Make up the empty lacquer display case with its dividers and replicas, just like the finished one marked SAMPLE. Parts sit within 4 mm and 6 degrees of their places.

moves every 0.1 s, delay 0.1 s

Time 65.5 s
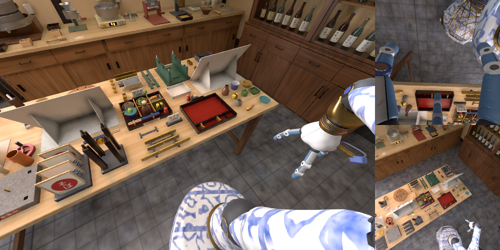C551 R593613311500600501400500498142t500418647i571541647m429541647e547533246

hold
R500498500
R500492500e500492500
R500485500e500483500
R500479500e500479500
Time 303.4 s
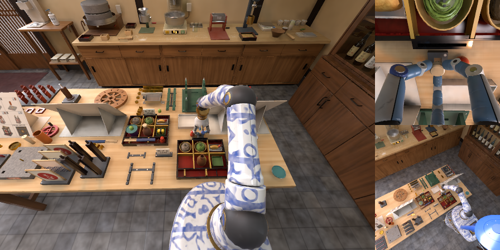C551 R520689395500600500413500550022t500480646i517509645m484510646e541572335

R499454470t500509496i489494495m512492494
R499468454t500511495i488493494m513491493
R498483442i487493493m514491492
R498493438
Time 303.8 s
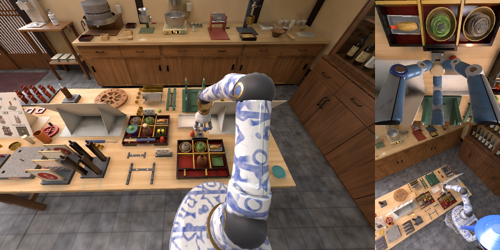C551 R520673380500600501413500550022t500481646i517509645m483510646e542553320

R499499438499500500500
R499504442
R498507449
R499510465
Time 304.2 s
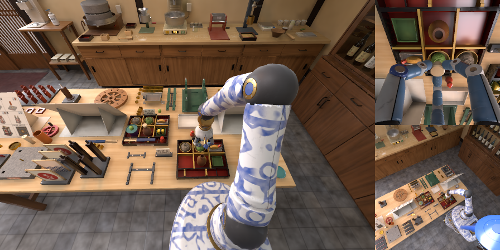C551 R519673354501600502413500550022t500481646i516509645m484510646e539544308

R500512482
R500508492t500510496i490494495m511492495
Rt500508497i493495497m509494496
R500500499
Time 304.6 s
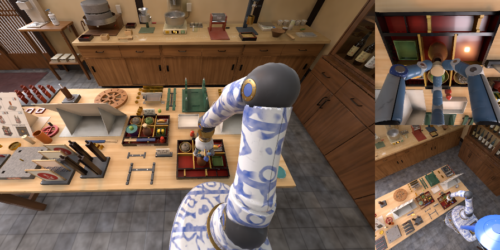C551 R519676346501600501413500550022t500480646i517509645m483510646e538544308

Ri493495496
Ri492495496
hold
hold
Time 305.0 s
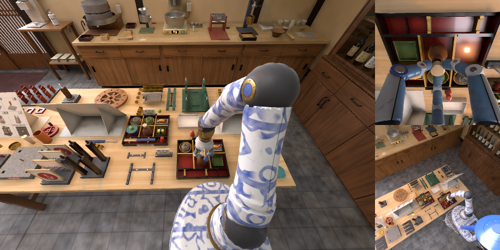C551 R519676346501600500413500550022t500480646i517508645m483510646e538544308

R500501501
R500503501
R500505501501500500500
R500505500t501509496m508493496
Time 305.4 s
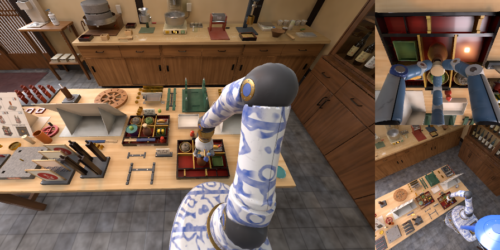C551 R519678346501600501413500550022t500480646i517508645m483510646e538544309

R500504500
R500505500
R500505500
R500505500
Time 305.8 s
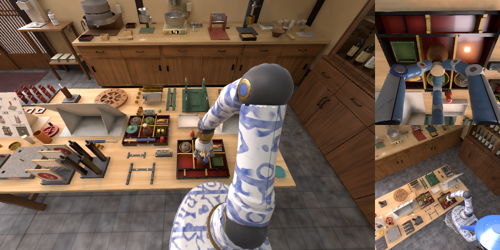C551 R519680346501600501413500550022t500480646i517509645m483510646e537546311

R500504500
R500504500
R500504500
R500500500
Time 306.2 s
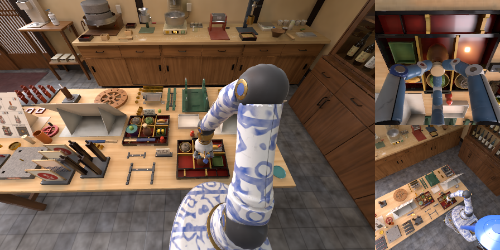C551 R519682346501600501413500550022t500481646i517509645m483509646e537547312

Rt501510495i490494495m509493496
Rt501510495
Rt501510495
Rt501510496
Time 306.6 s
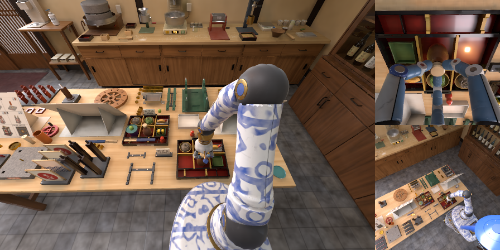C551 R519681346501600501413500550022t500481645i517509645m483510646e537546312

hold
Rt501509496i491494495m508493496
Rt500505498i496497498m504497498
R500499500t500500499i500500501m500500501
